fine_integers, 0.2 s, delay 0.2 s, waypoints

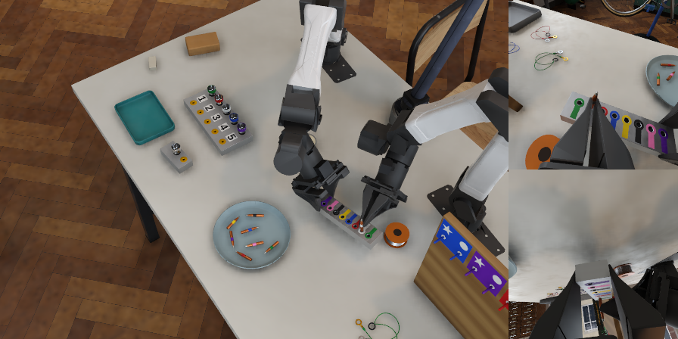R 331 128 43, -25 61 -75, -95 -31 7, 40. L 297 233 88, 72 47 -51, 47 -87 -14, 5. Camera 764 709 1162, -24 -53 -81, -89 45 -2
33089,12767,4328,-21148,15808,8533,3985,29690,23327,8814,-24045,-5098,-12986,505

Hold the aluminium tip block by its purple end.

33089,12767,4328,-21162,15825,8513,2999,29691,23326,8614,-24016,-5036,-12926,0
